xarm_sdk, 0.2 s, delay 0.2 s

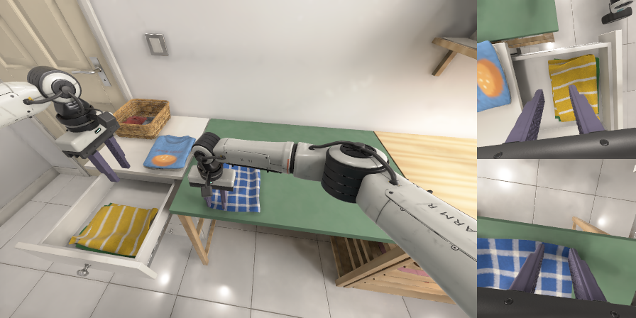R 471 77 800, 0 0 -100, 14 99 0, 41. L 496 361 942, 0 0 -100, -99 14 0, 43. Base. Head 0 45. Camera 151 0 1341, 71 0 -71, 0 -100 0
right.set_servo_cartesian([470.7, 77.0, 800.5, 179.8, 0.0, 172.1])
right.set_gripper_position(274)
left.set_servo_cartesian([496.2, 360.6, 942.1, -180.0, -0.1, -98.0])
left.set_gripper_position(284)
base.move(0.0, 0.0, 0.0)
head.move(0.1, 45.1)

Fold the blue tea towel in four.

right.set_servo_cartesian([471.6, 77.0, 796.1, 180.3, 0.1, 172.1])
head.move(0.1, 45.0)
